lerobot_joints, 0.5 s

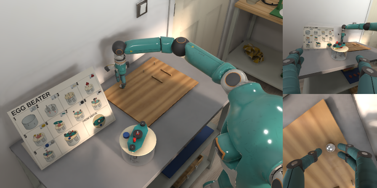R joints 77 81 -62 58 -85 86 -106, 523 -565 50, 0 0 -100, 20 -98 0, 38, tips 0 -28 146, 12 27 147, -12 27 147. L joints 24 41 18 117 -69 66 -135, 453 196 199, 36 -93 -7, -93 -37 0, 126, tips 0 75 145, 12 -74 147, -12 -74 147. Torso joints 449. Base. Camera 574 609 1170, -9 -69 -72, -99 14 0
{"right_j1.pos": 76.6, "right_j2.pos": 81.1, "right_j3.pos": -61.7, "right_j4.pos": 58.2, "right_j5.pos": -84.8, "right_j6.pos": 86.1, "right_j7.pos": -106.4, "right_grip.pos": 30, "right_thumb_x.pos": 0.0, "right_thumb_y.pos": -28.4, "right_thumb_z.pos": 145.8, "right_index_x.pos": 11.5, "right_index_y.pos": 27.0, "right_index_z.pos": 146.9, "right_middle_x.pos": -11.5, "right_middle_y.pos": 27.1, "right_middle_z.pos": 146.6, "left_j1.pos": 24.3, "left_j2.pos": 40.9, "left_j3.pos": 17.7, "left_j4.pos": 116.9, "left_j5.pos": -69.3, "left_j6.pos": 66.1, "left_j7.pos": -135.1, "left_grip.pos": 100, "left_thumb_x.pos": 0.0, "left_thumb_y.pos": 75.1, "left_thumb_z.pos": 145.4, "left_index_x.pos": 11.5, "left_index_y.pos": -74.1, "left_index_z.pos": 146.5, "left_middle_x.pos": -11.5, "left_middle_y.pos": -74.1, "left_middle_z.pos": 146.5, "t1.pos": 448.8, "forward.pos": 0.0, "left.pos": 0.0, "turn_left.pos": 0.0}

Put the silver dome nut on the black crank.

{"right_j1.pos": 74.7, "right_j2.pos": 80.2, "right_j3.pos": -62.0, "right_j4.pos": 58.2, "right_j5.pos": -85.1, "right_j6.pos": 83.6, "right_j7.pos": -106.1, "right_grip.pos": 30, "right_thumb_x.pos": 0.0, "right_thumb_y.pos": -28.5, "right_thumb_z.pos": 145.8, "right_index_x.pos": 11.5, "right_index_y.pos": 27.4, "right_index_z.pos": 146.9, "right_middle_x.pos": -11.5, "right_middle_y.pos": 27.4, "right_middle_z.pos": 146.5, "left_j1.pos": 24.3, "left_j2.pos": 40.9, "left_j3.pos": 17.7, "left_j4.pos": 116.9, "left_j5.pos": -69.3, "left_j6.pos": 66.1, "left_j7.pos": -135.1, "left_grip.pos": 100, "left_thumb_x.pos": 0.0, "left_thumb_y.pos": 75.2, "left_thumb_z.pos": 145.4, "left_index_x.pos": 11.5, "left_index_y.pos": -74.1, "left_index_z.pos": 146.5, "left_middle_x.pos": -11.5, "left_middle_y.pos": -74.1, "left_middle_z.pos": 146.5, "t1.pos": 448.8, "forward.pos": 0.0, "left.pos": 0.0, "turn_left.pos": 0.0}
